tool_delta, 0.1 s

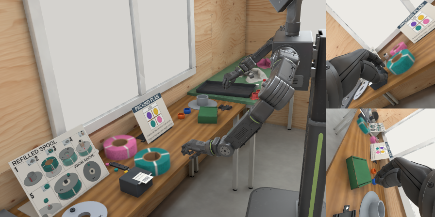R 345 692 1933, -39 91 14, -83 -28 -49, 0, tips 13 35 104, 20 42 105, 5 41 105, -8 35 51, -18 34 46. L 57 738 1231, -50 82 27, 72 57 -40, 18, tips 13 -24 105, 20 -54 105, 5 -54 105, -8 -34 55, -18 -32 50. Base. Camera 871, -3 38 92, 100 7 0

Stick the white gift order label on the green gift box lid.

R500501501500500500500t500504499i499497499m500498499r500500500l500500500 L500500501500500500499t500500500i500500500m500500500r500500500l501500499 B518556489
